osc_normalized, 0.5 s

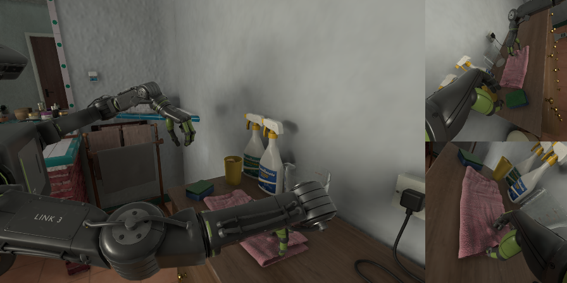R 635 -353 20, 5 8 -100, 48 87 9, 49, tips 15 15 124, 24 79 125, 6 79 125, -10 41 66, -21 39 59. L 524 24 197, 12 -14 -98, -61 77 -18, 24, tips 15 -27 124, 24 -66 125, 6 -66 125, -10 -40 66, -22 -39 60. Camera 282 -696 427, 43 86 -29, 89 -45 -2

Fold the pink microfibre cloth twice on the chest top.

[-0.001, 0.003, -0.020, 0.000, 0.000, 0.000, -0.03, 0.000, 0.000, 0.000, 0.000, 0.000, 0.000, 0.000, 0.000, 0.000, 0.000, 0.000, 0.000, 0.000, 0.000, 0.000, -0.023, 0.021, 0.015, 0.000, -0.004, 0.001, 0.49, 0.000, 0.000, 0.000, 0.000, 0.000, 0.000, 0.000, 0.000, 0.000, 0.000, 0.000, 0.000, 0.000, 0.000, 0.000]
